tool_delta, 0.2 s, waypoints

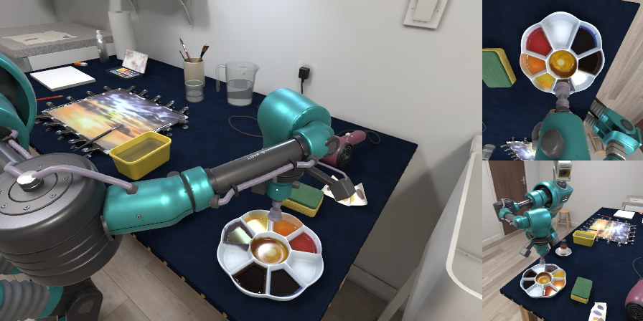R 70 350 340, 0 100 0, -32 0 -95, 40. Camera 454, 2 57 82, 100 -3 0

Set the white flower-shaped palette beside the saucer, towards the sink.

done
